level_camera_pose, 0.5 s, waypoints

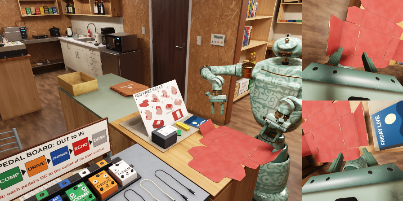R 441 689 1288, 0 93 -36, -64 28 71, 60. L 644 690 997, -31 95 1, -66 -22 72, 60. Base. Camera 814, -1 42 91, 100 2 0
R610672572500593464436528571060 L661673499469595501434478572060 B500500500

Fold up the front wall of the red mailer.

R615669573506591460438535570060 L656670503467594506435473571060
